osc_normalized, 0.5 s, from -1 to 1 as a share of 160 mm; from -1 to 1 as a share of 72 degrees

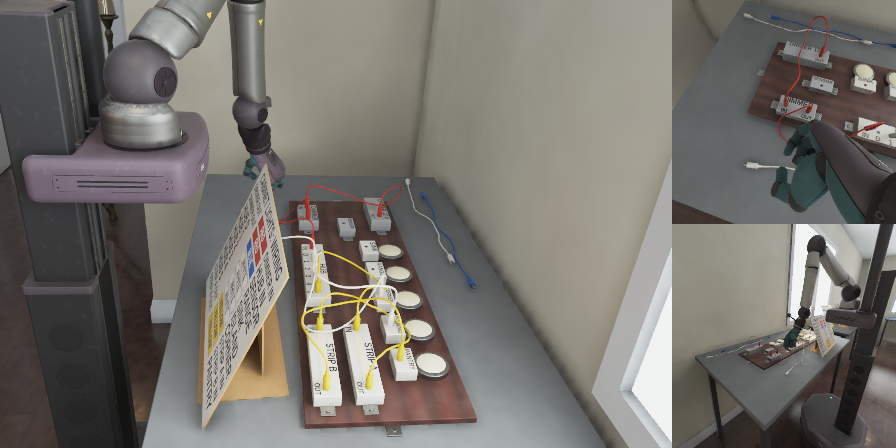R 244 370 920, -43 44 -79, 87 -5 -50, 8, tips 17 30 106, 18 64 108, 7 43 74, -10 40 66, -21 39 59. Base. Camera 265 -984 1510, 12 88 -46, 99 -10 6

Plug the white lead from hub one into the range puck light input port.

[-0.219, 0.183, -0.406, 0.087, -0.299, 0.108, 0.83, 0.000, 0.000, 0.000, 0.000, 0.000, 0.000, 0.000, 0.000, 0.000, 0.000, 0.000, 0.000, 0.000, 0.000, 0.000, 0.000, 0.000, 0.000]
